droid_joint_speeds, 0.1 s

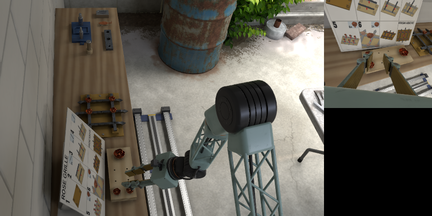R joints -9 40 132 115 42 8, 673 313 828, 27 66 -70, 93 -37 2, 43. Torso joints 31. Base. Camera -32 452 2185, 61 -20 -77, -17 -98 11

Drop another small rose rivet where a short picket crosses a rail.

[0.02, 0.03, 0.13, 0.15, 0.07, -0.22, 0.76, 0.000, 0.000, 0.000, 0.00]
